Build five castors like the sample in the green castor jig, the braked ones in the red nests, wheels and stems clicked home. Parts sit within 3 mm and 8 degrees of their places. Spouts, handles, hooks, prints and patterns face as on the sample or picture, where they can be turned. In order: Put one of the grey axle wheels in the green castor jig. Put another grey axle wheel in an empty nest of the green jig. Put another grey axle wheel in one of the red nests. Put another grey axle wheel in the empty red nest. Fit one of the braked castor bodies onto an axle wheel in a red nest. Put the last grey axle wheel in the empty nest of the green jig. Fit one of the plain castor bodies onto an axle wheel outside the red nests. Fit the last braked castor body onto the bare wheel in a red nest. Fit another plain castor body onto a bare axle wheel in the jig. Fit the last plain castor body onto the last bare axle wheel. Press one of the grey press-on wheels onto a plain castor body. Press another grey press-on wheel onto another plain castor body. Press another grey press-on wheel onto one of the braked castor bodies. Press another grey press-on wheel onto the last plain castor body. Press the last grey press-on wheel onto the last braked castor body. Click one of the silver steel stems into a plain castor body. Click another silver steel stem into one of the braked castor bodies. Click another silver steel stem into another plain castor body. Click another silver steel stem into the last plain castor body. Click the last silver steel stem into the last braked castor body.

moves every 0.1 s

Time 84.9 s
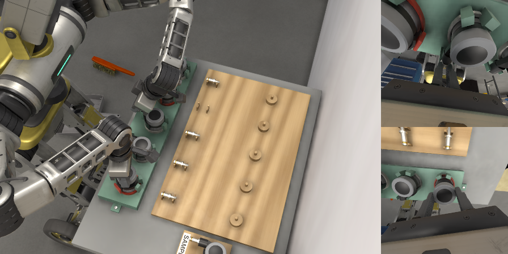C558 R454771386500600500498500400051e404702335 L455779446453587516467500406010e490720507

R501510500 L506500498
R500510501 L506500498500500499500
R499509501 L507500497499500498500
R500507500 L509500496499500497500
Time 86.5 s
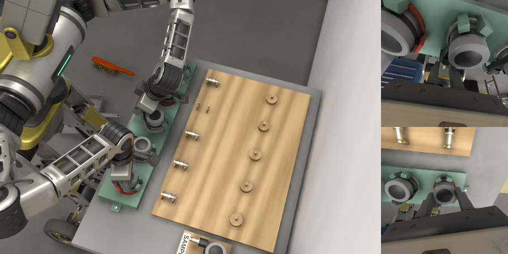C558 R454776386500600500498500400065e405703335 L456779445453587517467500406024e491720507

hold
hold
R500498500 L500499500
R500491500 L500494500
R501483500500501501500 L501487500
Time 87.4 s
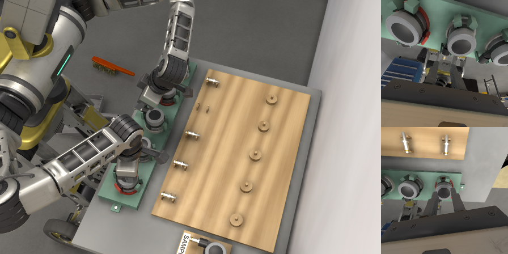C558 R458766384492600502493501400029e408701338 L461768443453587517467500406029e490716506

R522502493502509515500e529501515 L538498482
R523503492502509515500e530503517 L539500482
R520503493502509515500e530507517 L539501482
R516502495502509515500e527510515 L539502482
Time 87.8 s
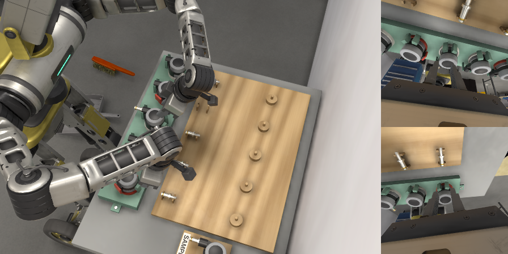C558 R468767381469595508479502402029e421702344 L478768435453586517467500406029e490718496

R513502496503509515500e524510515 L536503483
R512502497503508513500e522512514 L532505485
R516508495501506509500e521515514 L526509488
R519513494500503504500e519514514 L518512491
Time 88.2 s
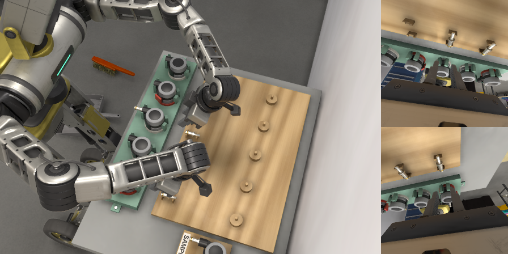C558 R474769379453587516468500405029e431708351 L492770428452586517467500406029e488720484

R515514495 L510512495
R507511497 L504509498
R502507499 L501505500
L500502500
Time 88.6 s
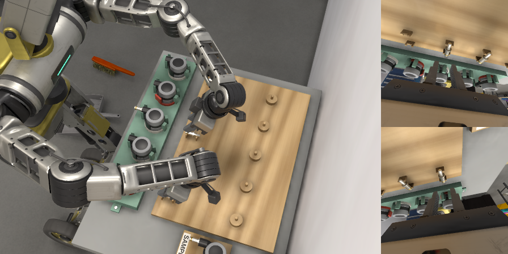C558 R478773378453586516467500406029e435711353 L495774427453586517467500406029e487723481

hold
hold
hold
R500506499 L500506499
R500513499 L500513499
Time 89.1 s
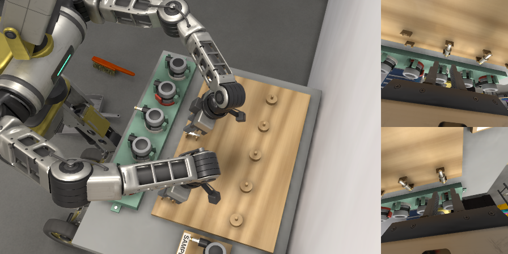C558 R478774378453587516467500406029e435712353 L495775426453587517467500406029e487723481

R500519499 L500519499
R500519500 L500520499
R500516500 L500516500
R500511500 L500511500e500503499
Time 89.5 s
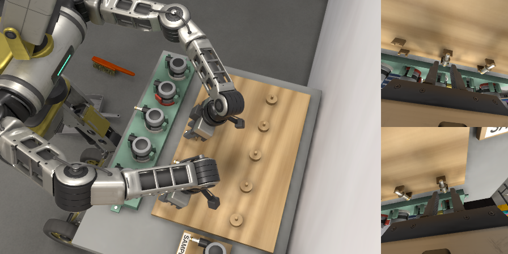C558 R478782378453587516467500406029e436716353 L495782426453587517467500406029e487728481

L500505500e500500499
R500502500 Le500499500
hold
R500500500500500500471 L500500500500499500471
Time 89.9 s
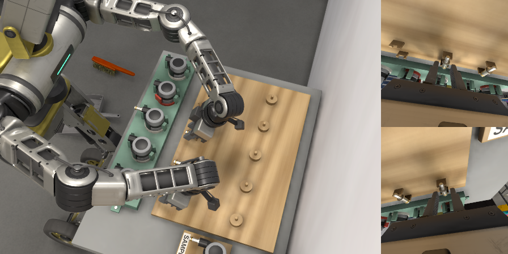C558 R478783378453587516467500406029e436716353 L495783426453587517467500406029e487727480

hold
L500500500500500500500
hold
R500498500 L500498500
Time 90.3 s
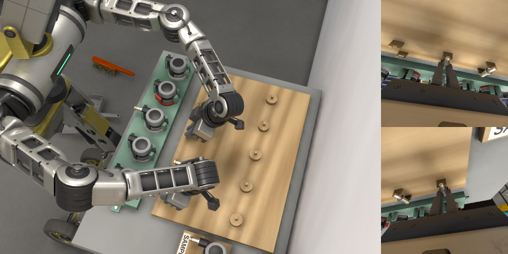C558 R478784378453587516467500406010e436716353 L495784426453587517467500405010e487728481

R500491500 L500491500
R499482500 L499482501
R497470503 L497470504
R493463508 L493463508
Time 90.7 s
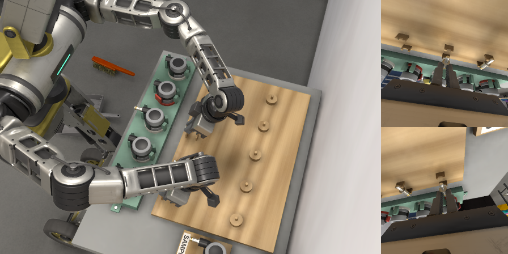C558 R477776378453587516467500406010e435713352 L494776427453587516467500406010e488724482

R484469520e489479498 L484469520e505479530
R474481532e488481497 L475482532e506483545
R469491539e489486496 L470492539e505490551
R468497540e492490497 L468497540e502495550
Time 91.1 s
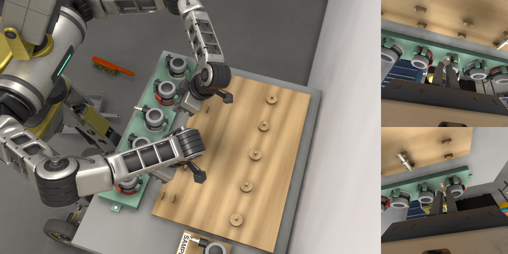C558 R468767390453587516467499405010e430704351 L485767439453587516467500406010e490717499

R468500540e495491499 L467500540e498497548
R468500540e497492502 L467500540e496498546
R468500540e500492505 L467500541e493499544
R468501540e503492507 L467501540e490501543
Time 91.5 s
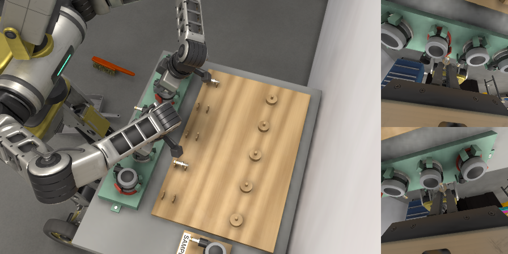C558 R454767408453587516467500405010e428701352 L471767457453587516467500405010e488716519

R470505538e506494510 L469506538e489503539
R473511534e508498510 L473512534
R483519522e510504508 L483520522
R493525510e510509505 L492525510
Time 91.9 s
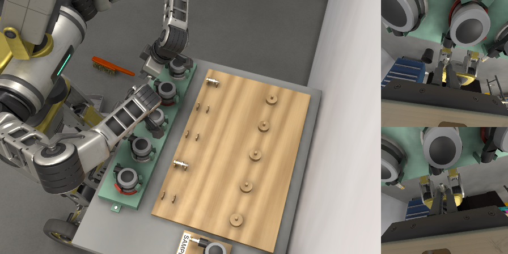C558 R443771422453587516467499405010e432700356 L460772471453587516467500405010e484718533

R498522502 L498522503
R500515500 L500515501
R503507499 L503507499
R507502497 L506502498
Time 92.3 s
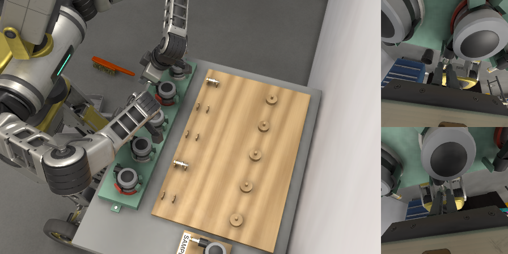C558 R443778422453587516467500406010e434703356 L460779471453587517467500405010e485721534

R509500496 L509500497
R509500497 L510500496
R507500498
L502500499
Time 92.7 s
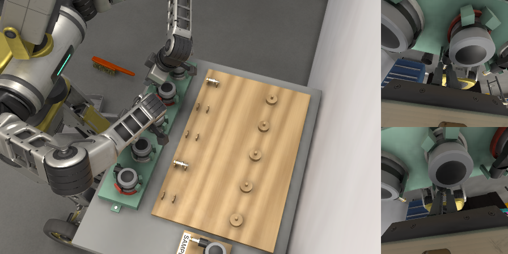C558 R446779421453587516467500406010e435704357 L463779470453587517467500405010e485721532

hold
hold
hold
R502500499 L503499499
R505500498 L505499498
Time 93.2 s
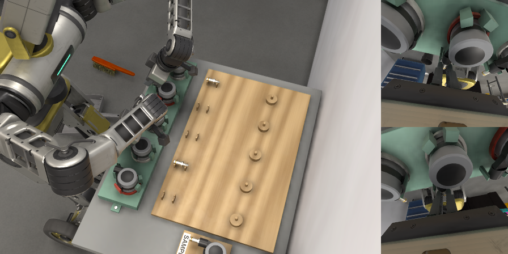C558 R447779421453587516467500406010e435704357 L464779470453587517467500406010e485721532

R507500498 L506500498
R506500498500500499500 L506501498500500499500
R507500498499500498500 L507500498499500498500
R510500496499500497500 L510500496
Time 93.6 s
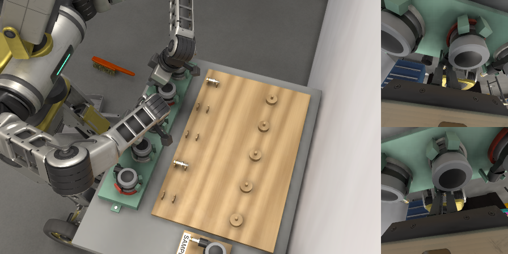C558 R448778420453587516467500405010e435705357 L465779469453587516467500406010e486721531

R512500495499500497500 L511500496499500497500
R514501494499500496500 L513501495
L514501495499498496500
hold
hold
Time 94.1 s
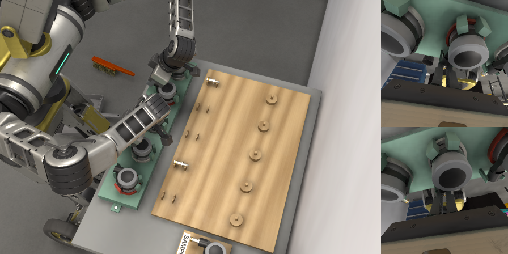C558 R449778420453587516467500405010e435705357 L466779469454587518465500406010e486722531

R506501497499500498500e498494502 L505501497499498498500
R499501499500500500500 L498500499500498500500
R498501500 L497500500500498501500
R499500500500500500514 L498500500500499501514
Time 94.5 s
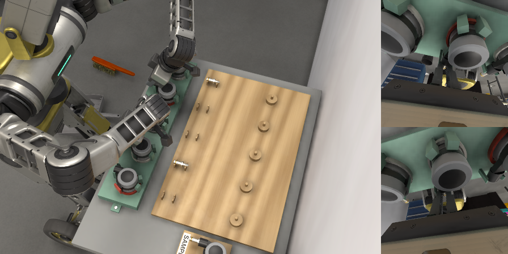C558 R448778420453587516467500405010e435704357 L465779469453587516467500406010e486722532

hold
hold
hold
R500499500 L500499500
R500493500 L500491500
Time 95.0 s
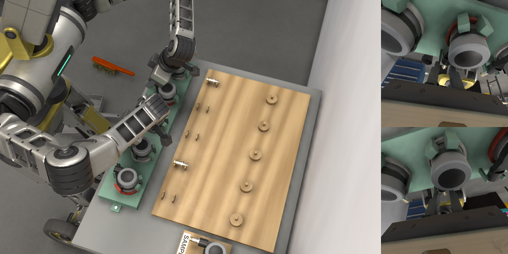C558 R448778420453587516467500406024e435704357 L465779469452586516467500406024e486722532

R501484499 L502483500500500499505
R508476496 L512476502
R518474492500500500505 L524475503500500500500e498488500
R531483486 L538484505e499491499
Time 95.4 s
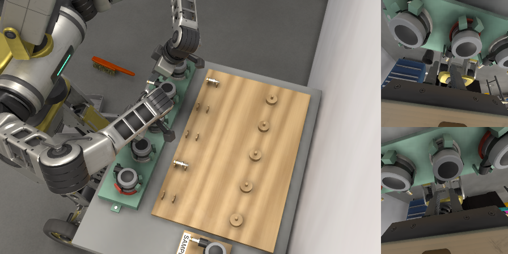C558 R452769419453587516467500406025e433701357 L470769470453587516467500406029e485718532

R540494481 L548495507
R544500479e513509511 L552500507
R545501479e514509514 L552501506
R543502480e516512516 L551501507e505495482
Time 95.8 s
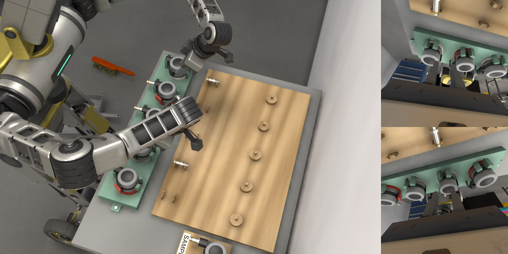C558 R470767410453586517467500406029e438704361 L492768472452587516467500405029e486718529

R540504481e516515518 L549503507e506494480
R533508484e515515517 L541507505e506501480
R525512489 L531512504e505507484
R514513494 L518514502e504507489
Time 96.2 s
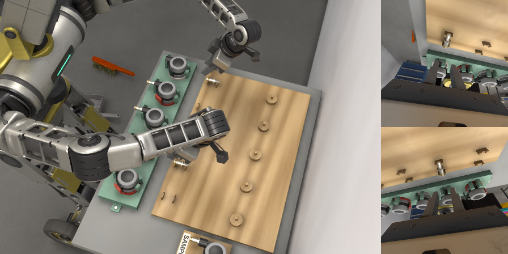C558 R485770403452586517467500406029e445711368 L509770475452586516467500405029e489718520

R506511497 L508512501
R502506499 L502507500
hold
hold
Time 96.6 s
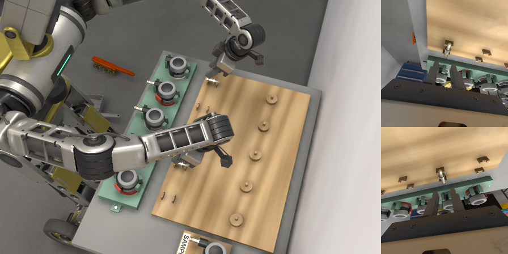C558 R486773402453587516467500406029e446713369 L511774475453587516467500406029e489719519

hold
hold
R500507500 L500506500
R499514499 L500513500
R499519499 L500519500
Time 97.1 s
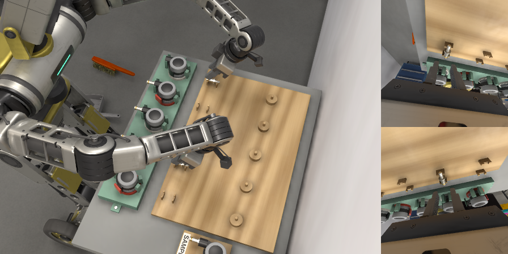C558 R486776402453587516467500406029e446714369 L511776475453587516467500406029e489721519

R500520499 L500520499
R500516500 L500516500
R500511500 L500510500
R500505500 L500505500
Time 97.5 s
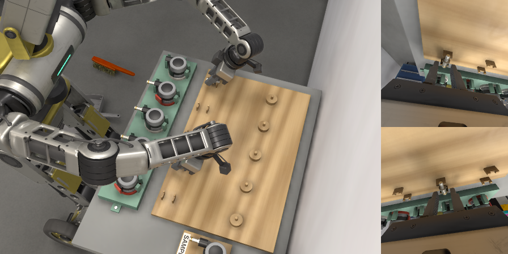C558 R486783402453587516467500406029e447718368 L511783475453587516467500406029e490724519

L500502500
hold
R500500500500500500471 L500500500500500500471
hold
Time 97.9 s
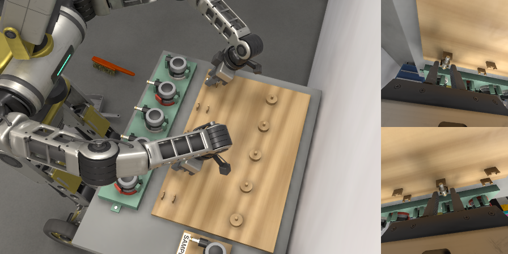C558 R486784402453587516467500406018e447718368 L511784475453587516467500406014e490724519

hold
hold
R500498500 L500498500
R500490500 L500491500
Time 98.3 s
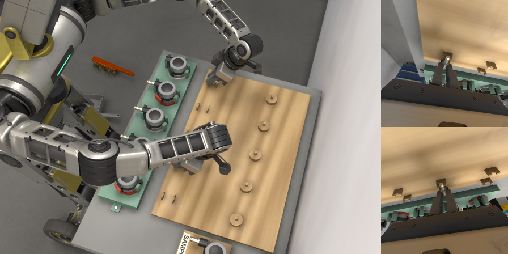C558 R486783402453587516467500406010e447718368 L511784475453587516467500406010e490724519

R499480500 L499481500
R493468499 L495469502e497483505
R485461499e487473489 L489462505e494475511
R469469498e478472477 L475469512e489475524
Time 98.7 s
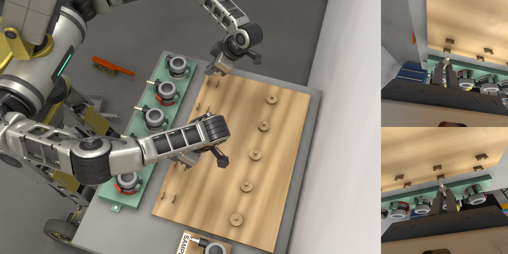C558 R483771402453587516467500406010e443710366 L509772476453587516467500406010e488717522

R454484496e471477467 L461483518e485484536
R446494496e467484465 L453493521e483494541
R445498496e466488467 L452498522e481499540
R445500496e466492470 L452500522e480502538
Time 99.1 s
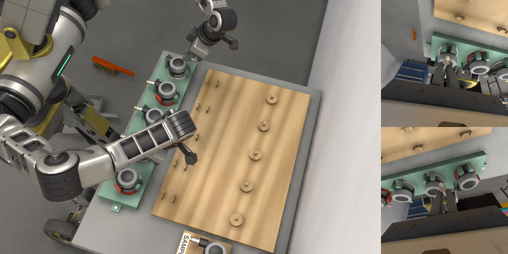C558 R461767400453587516467500406010e429702351 L491767485454587516467500406010e481713538

R445501495e466494473 L452501522e479504535
R446504495e466497476 L454505521
R450508496e470502479 L458510519
R466519497e483507486 L472519513
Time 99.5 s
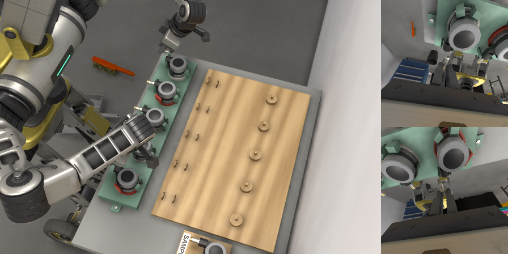C558 R438768399453587516467500406010e415701341 L471769494453587516467500406010e472716553

R483527498 L487525506
R494525500 L496523502
R499517500 L500516501
R503508499 L503508499
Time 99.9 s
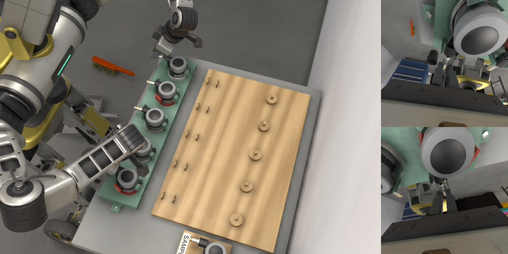C558 R434778398453586516467500406010e415705339 L467778496453587517467500406010e471719554

R507502497 L507502498
R509500497 L509500497
R509500497 L509500497
R506500498 L506500498
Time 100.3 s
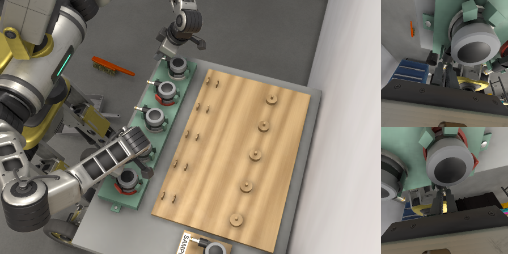C558 R437779397453587516467500406010e416706339 L471779495453587516467500406010e473719553

R503500499
hold
hold
R503500499 L503500499
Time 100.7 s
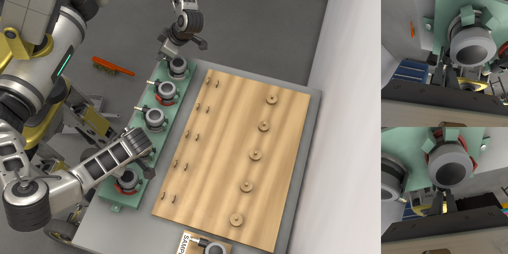C558 R438779397453587516467500406010e416706339 L471779494453587516467500406010e473719552

R505500498 L506500498
R506500498 L506500498
R506500498500500499500 L506500498500500499500
R507500498499500498500 L507500497499500498500
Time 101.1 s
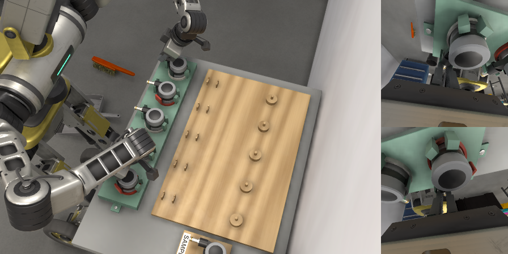C558 R440779396453587516467500406010e417707340 L474779494453587517467500406010e474719551

R510500496499500497500 L509500496
R512500495499500497500e501495503 L512500496499499497500
R514500494498500496500 L514501495499499496500
R514501494
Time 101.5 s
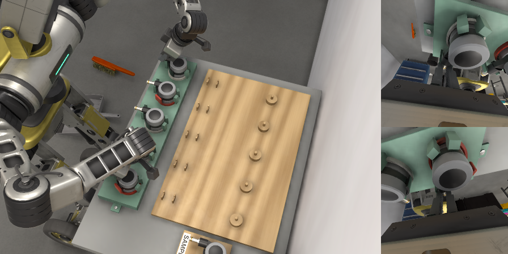C558 R440778396453587516468500405010e418706341 L474778494453587517465500406010e475719550

R514501494
hold
hold
R506501496499500498500 L506501497499498497500
R499501498500500500500 L499501499500498499500
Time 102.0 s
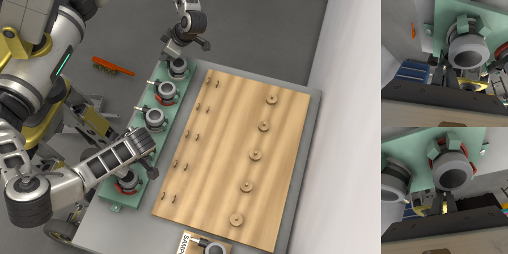C558 R440779396453587516468500405010e418706341 L474779494453587517466500406010e475719550

R498500499 L498501500500498500500
R499500499500500500514 L499500500500499500514
hold
hold
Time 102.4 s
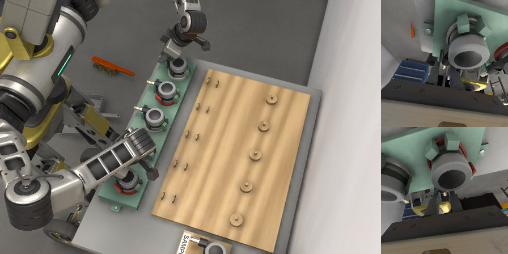C558 R440779396453587516468500405024e417706340 L474779494453587517467500406024e474720551

R499500500
R499498500 L499499500
R500492500 L499492500e499494500
R500484500 L500483500
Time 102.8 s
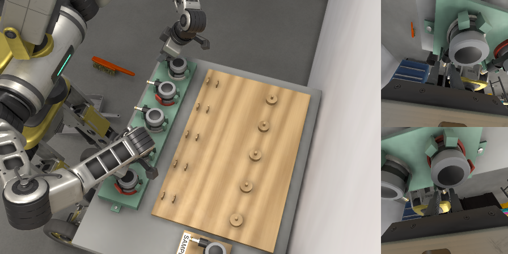C558 R440776396453587516468500405024e417705340 L473776494453587517467500406024e474719551

R499473501 L499473500
R497465501 L497466501
R495465502e489485501 L496466502
R495471502e490486502 L495470502
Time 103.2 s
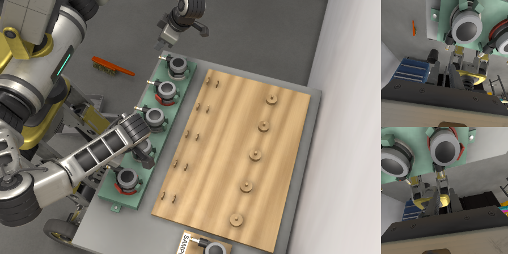C558 R438762397453587516467500405024e412700340 L472762494453587517467500406024e472715552

R496479502 L496479501
R497487501 L497487501
R499494500 L498494500
hold
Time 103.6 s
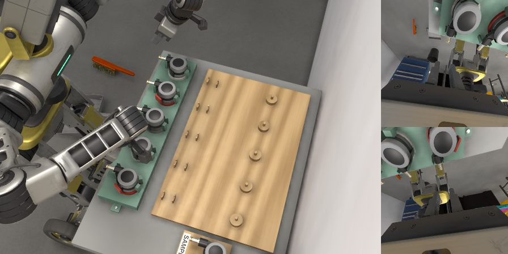C558 R437757397453587516468500405024e410697340 L471757495453587517467500406024e471713553

R500500500 L500500500
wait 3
L501500500
hold
hold
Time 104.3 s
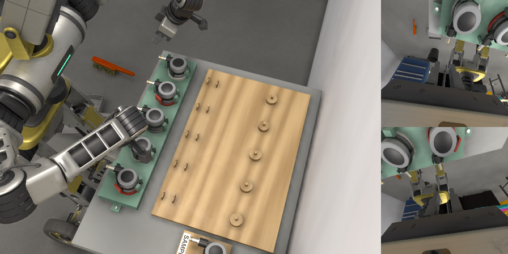C558 R437757397453587516468500405024e410697340 L471757495453587517467500406024e471713553

hold
hold
hold
hold
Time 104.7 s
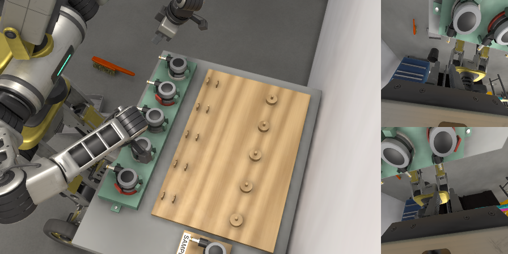C558 R437757397453587516468500405024e410697340 L471757495453587517467500406024e471713553

hold
hold
hold
hold
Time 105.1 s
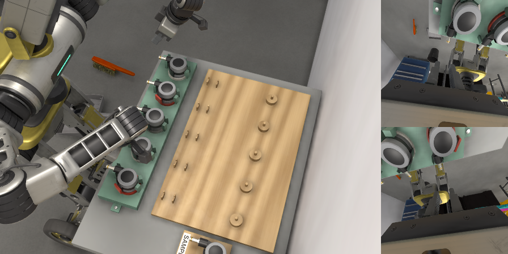C558 R437757397453587516468500405024e410697340 L471757495453587517467500406024e471713553

done
